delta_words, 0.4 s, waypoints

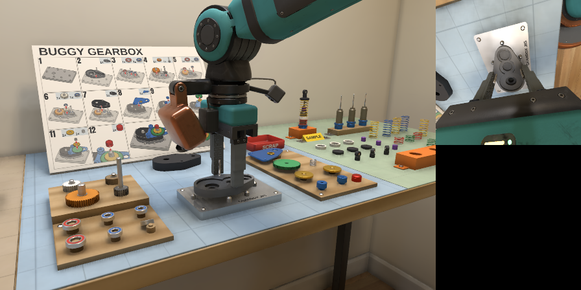R 15 196 547, 0 100 0, 47 0 -88, 57. Camera 1044, 0 26 97, 100 0 0

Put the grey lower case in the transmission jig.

R down 6 tipaway 0 close 12
